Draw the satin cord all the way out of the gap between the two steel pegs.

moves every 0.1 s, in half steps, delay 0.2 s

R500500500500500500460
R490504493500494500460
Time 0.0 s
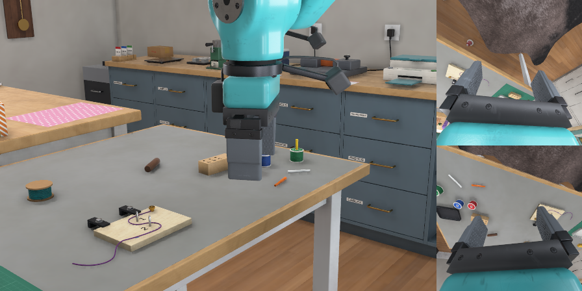C516 R523550514500600500476500403094 L511554414500600501475501403094

R474512480500486500460
R453522465500478500460
R435530455500476500460
R426534447500476500460
R421536443500474500464
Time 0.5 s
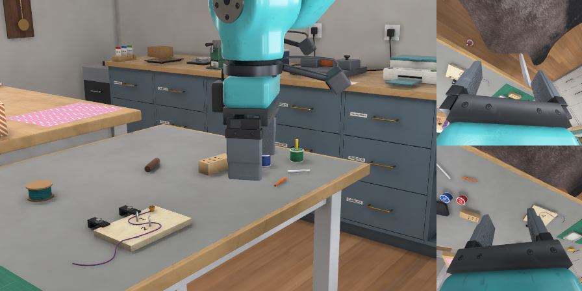C516 R516553509500600500487500401058 L511554414500600501475501403094

R423536444500474500500
R422536446499474502500
R424536447499474502500
R425536445500474500500
R425536445500476500500
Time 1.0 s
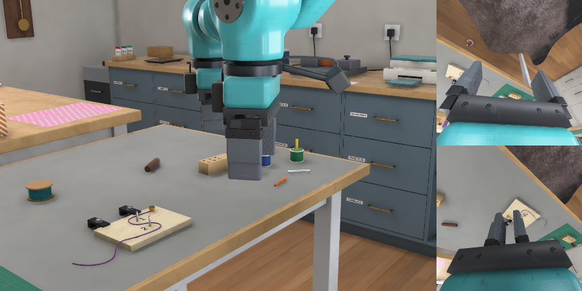C516 R495563494500600500512500401018 L511554414500600501475500403094

R424540447499476502500
R426544447499474502500
R427548448500474500500
R434558454500474500500
R444572461499474502500
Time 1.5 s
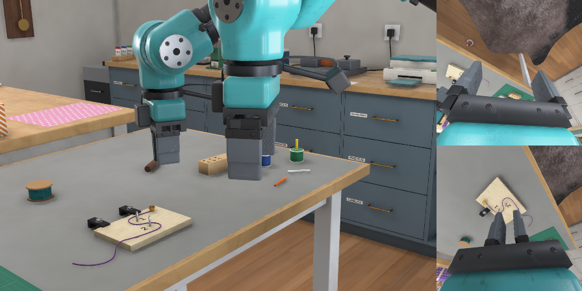C516 R475573479500600500535500406018 L511554414500600501475501403094

R462574472499476502500
R480574486501474503500
R493558496501478503500
R499544502500482500500
R500528500500488500500
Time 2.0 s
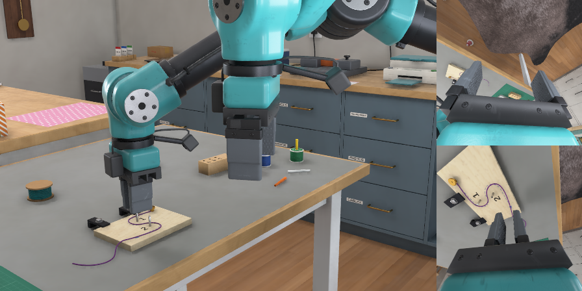C516 R464592472500600500556500417018 L511554414500600501475501403094

hold
hold
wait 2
R502506501
R502510501
R502512501
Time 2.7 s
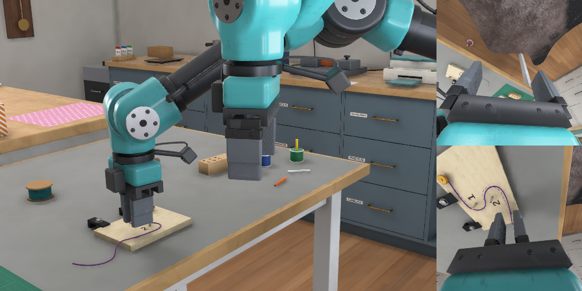C516 R464597472500600500562500421018 L511554414500600501475501403094

R500512500
R500512500
R501510498
R503510499
R500512500
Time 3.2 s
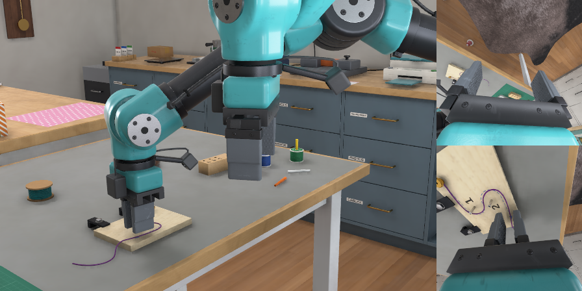C516 R465600472500600500562500421018 L511554414500600501475501403094

R500512500
R500512500
R500510500
R500512500
R500500500
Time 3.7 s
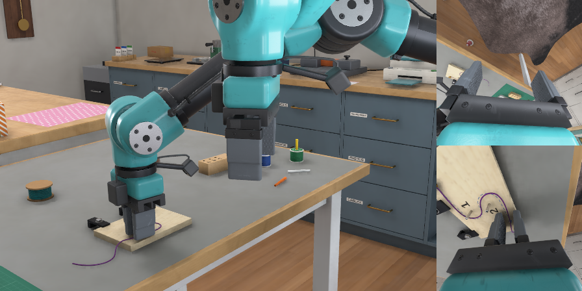C516 R465603472500600500562500421018 L511554414500600501475501403094

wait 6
R500502500
hold
hold
R500502500498500499482
hold
hold
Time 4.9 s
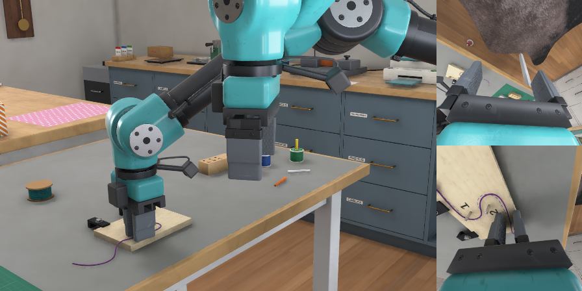C516 R465603472500600500562500421018 L511554414500600501475501403094

hold
hold
hold
R501490498
R501478498
R500462500
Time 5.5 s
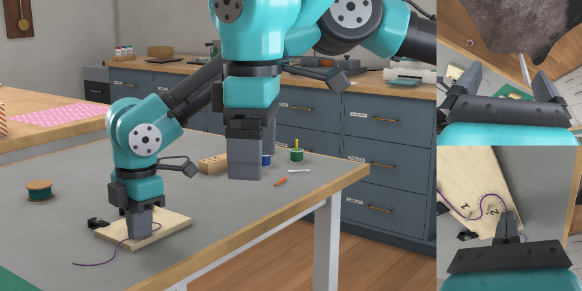C516 R465603472500600500562500421000 L511554414500600501475501403094

R499450502
R497436505
R492428512
R487428522
R482434531
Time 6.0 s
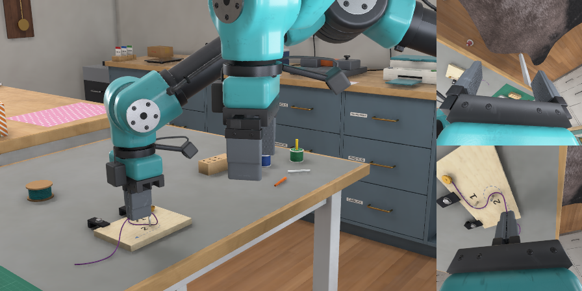C516 R465592472500600499562500421000 L511554414500600501475501403094

R477438542
R476446544
R479456539
R485470526
R491486513
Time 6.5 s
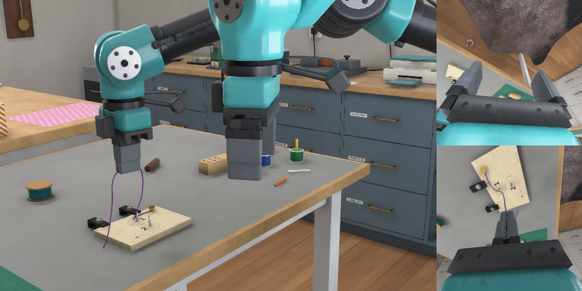C516 R460574481500600499561499421000 L511554414500600501475501403094

hold
hold
hold
hold
hold
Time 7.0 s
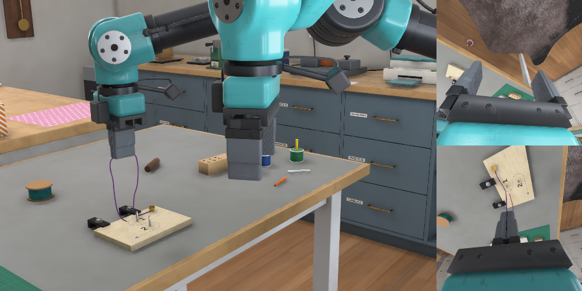C516 R457570484500600499562499421000 L511554414500600501475501403094

R501496521500512500500
R502492546500524500500
R508490573500530500500
R515494588500532500500
R525502597502534501500
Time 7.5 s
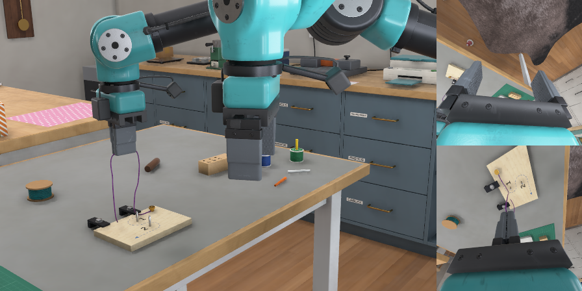C516 R458570489500600500554500416000 L511554414500600501475501403094

R533512595502534501500
R536526585500534500500
R533544581500534500500
R523562570500534500500
R517576560500534500500
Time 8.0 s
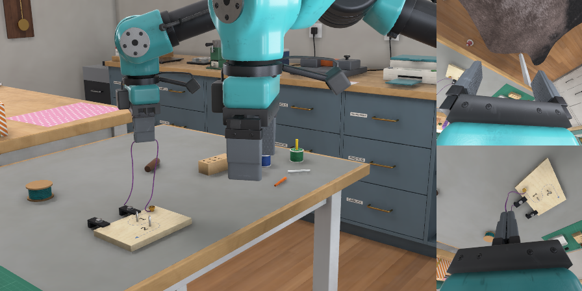C516 R464572514500600500526500403000 L511554414500600501475501403094

R510588547500534500500
R505590538500534500500
R502584528500534500500
R502568519500532500500
R501552512502528501500
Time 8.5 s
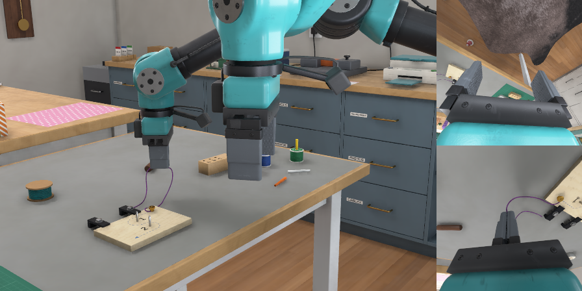C516 R469593529500600500494500400000 L511554414500600501475501403094

R499536506502520501500
R499520502500510500500
R500506500500504500500
hold
hold
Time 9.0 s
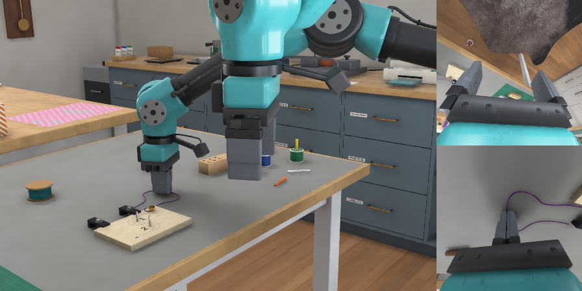C516 R469605532499600500472500404000 L511554414500600501475501403094

R500498500500500500540
R500494500500500500540
R500486500500500500540
R500474500500500500540
R500460500500500500540
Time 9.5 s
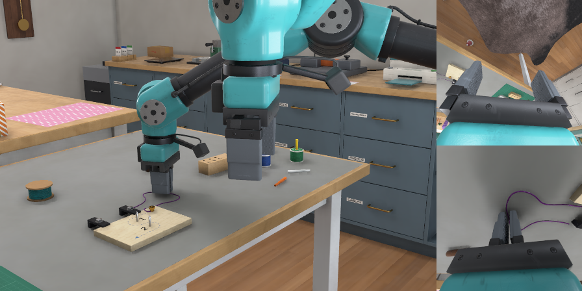C516 R469605532499600501472500404012 L511554414500600501475501403094

R502446501500500500540
R508434497500500500540
R513422495500500500540
R521420493500500500537
R528422494
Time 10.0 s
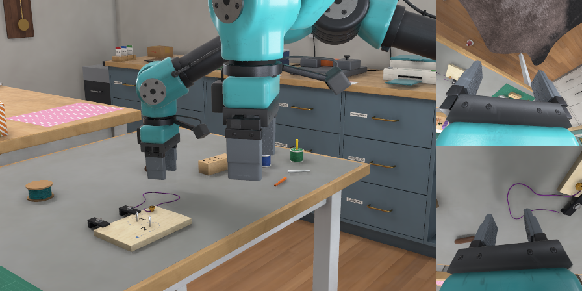C516 R469593532499600501472500404057 L511554414500600501475501403094

R526438493
R519458494
R511478496
hold
hold
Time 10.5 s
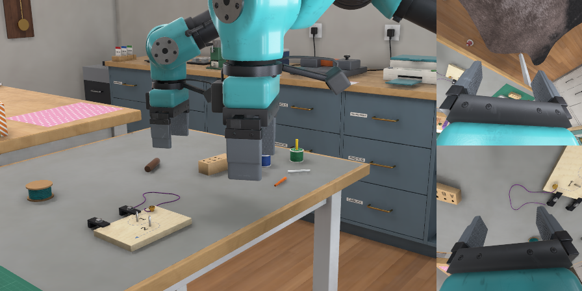C516 R475575530499600501472500404094 L511554414500600501475501403094

hold
hold
hold
hold
hold
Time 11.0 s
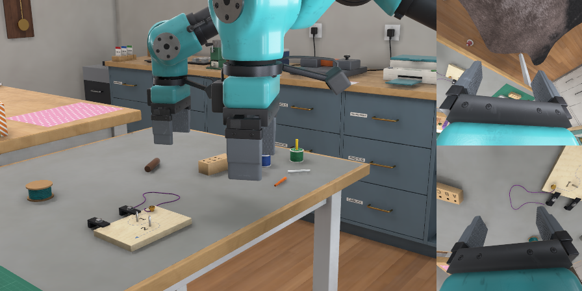C516 R476574530499600501472500404094 L511554414500600501475501403094

hold
hold
hold
hold
hold
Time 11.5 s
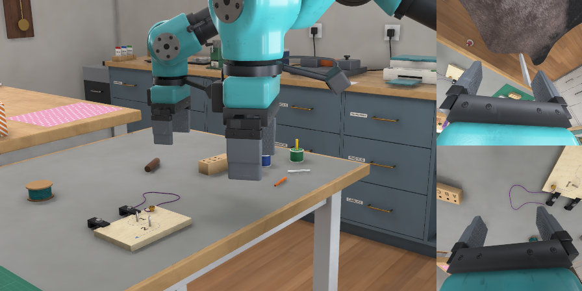C516 R476574530499600501472500404094 L511554414500600501475501403094

done
